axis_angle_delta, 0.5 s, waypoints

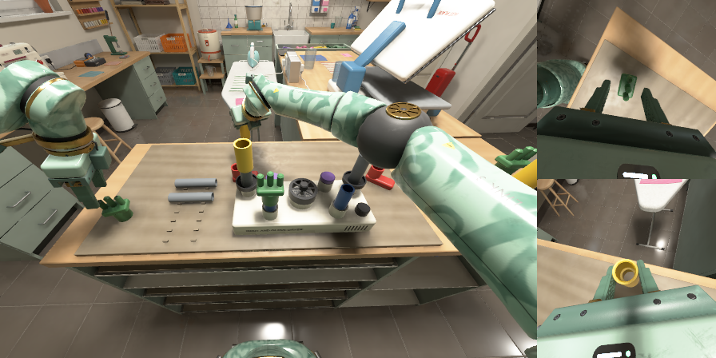R 735 65 112, 64 31 -71, 44 -90 0, 36. L 432 375 120, -8 25 -96, 95 32 0, 55. Base. Camera 165 -2 430, 69 -2 -72, -3 -100 0

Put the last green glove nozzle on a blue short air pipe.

right position: -5.2 -6.2 13.1; rotation: 0.01 0.01 -1.00 23.6; gripper: 3.1
left position: 0.0 0.0 0.0
base: 0.0 0.0 0.0
